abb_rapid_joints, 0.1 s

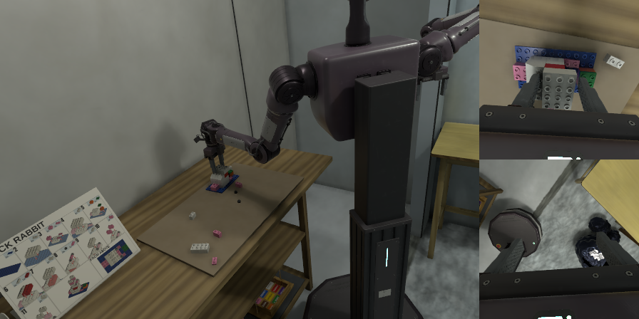R joints 0 113 -14 108 -70 18 108, 369 -491 299, 0 0 -100, 0 -100 0, 110. L joints 21 13 33 71 -14 -96 -151, 497 492 98, 0 0 -100, 77 -64 0, 58. Torso joints 856. Base. Camera -957 487 864, 89 -6 -46, -15 -98 -15
T_ROB_R: MoveAbsJ [0.4,112.8,-14.4,107.5,-69.7,17.6,107.8], vmax, fine, tool0;
T_ROB_R: g_MoveTo 110.0;
T_ROB_L: MoveAbsJ [21.2,12.7,33.1,71.1,-14.3,-95.7,-150.7], vmax, fine, tool0;
T_ROB_L: g_MoveTo 57.5;
Set_torso [856.3];
Set_base [0.0,0.0,0.0];

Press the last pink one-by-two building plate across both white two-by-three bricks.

T_ROB_R: MoveAbsJ [0.2,112.7,-14.2,107.5,-69.7,17.6,107.8], vmax, fine, tool0;
T_ROB_L: MoveAbsJ [21.3,12.7,33.1,71.0,-14.2,-95.7,-150.7], vmax, fine, tool0;
